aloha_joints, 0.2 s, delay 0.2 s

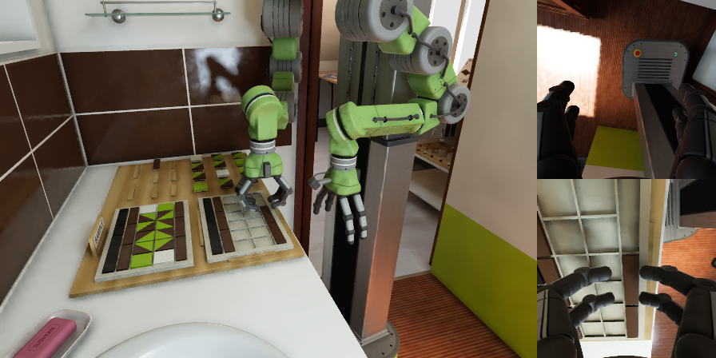R joints -56 -26 68 67 126 139 13, 287 105 39, 1 0 -100, -98 19 -1, 30, tips 18 -24 130, 18 23 130, -18 23 130, -18 -23 131. L joints 2 -62 8 148 142 115 -131, 125 200 6, 0 0 -100, 0 -100 0, 126, tips 18 74 147, 18 -74 147, -18 -74 147, -18 74 147. Torso joints 729. Base. Camera 582 801 456, -37 -83 -41, -91 41 -2
[0.041, -1.078, 0.141, 2.580, 2.473, 2.014, -2.281, 1.00, 0.018, 0.074, 0.147, 0.018, -0.074, 0.147, -0.018, -0.074, 0.147, -0.018, 0.074, 0.147, -0.973, -0.459, 1.182, 1.177, 2.207, 2.427, 0.234, 0.24, 0.018, -0.024, 0.130, 0.018, 0.023, 0.130, -0.018, 0.023, 0.130, -0.018, -0.023, 0.131, 0.729, 0.000, 0.000, 0.000]

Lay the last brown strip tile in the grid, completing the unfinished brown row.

[0.045, -1.077, 0.140, 2.580, 2.473, 2.014, -2.285, 1.00, 0.018, 0.074, 0.147, 0.018, -0.074, 0.147, -0.018, -0.074, 0.147, -0.018, 0.074, 0.147, -0.706, -0.698, 1.361, 1.239, 2.198, 2.438, -0.041, 0.24, 0.018, -0.024, 0.131, 0.018, 0.022, 0.130, -0.018, 0.023, 0.130, -0.018, -0.023, 0.131, 0.730, 0.000, 0.000, 0.000]
